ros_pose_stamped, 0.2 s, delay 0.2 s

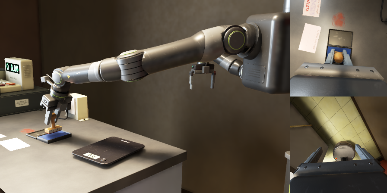R 595 73 1034, 0 0 -100, 0 -100 0, 110. L 369 846 965, 35 26 -90, 60 -80 0, 26. Camera -894 828 1318, 94 -28 -20, -28 -96 1
right_pose: {position: {x: 0.5952, y: 0.0726, z: 1.0344}, orientation: {x: 1.000, y: -0.001, z: -0.001, w: 0.001}}
right_gripper: {position: 0.1100}
left_pose: {position: {x: 0.3688, y: 0.8455, z: 0.9652}, orientation: {x: -0.924, y: -0.309, z: -0.215, w: 0.070}}
left_gripper: {position: 0.0259}

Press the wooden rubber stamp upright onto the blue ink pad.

right_pose: {position: {x: 0.5955, y: 0.0725, z: 1.0342}, orientation: {x: 1.000, y: -0.001, z: -0.001, w: 0.000}}
left_pose: {position: {x: 0.3695, y: 0.8419, z: 0.9539}, orientation: {x: -0.924, y: -0.309, z: -0.215, w: 0.070}}
left_gripper: {position: 0.0000}
